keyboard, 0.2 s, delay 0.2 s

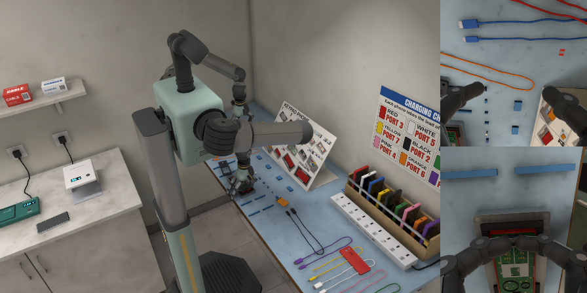R 3 1192 1264, -1 100 0, -90 -1 -44, 2, tips 0 -11 129, 23 86 140, 0 9 131, -23 87 140. L 14 1074 1647, 0 100 1, 90 0 43, 64, tips 0 41 140, 23 -101 130, 0 -40 141, -23 -103 129. Base. Camera 2066, -6 59 81, 99 10 0

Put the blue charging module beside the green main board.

R> z7 thumb 0 -3 0 index 0 7 -4 middle 0 4 0 ring 0 7 -4 L> x1
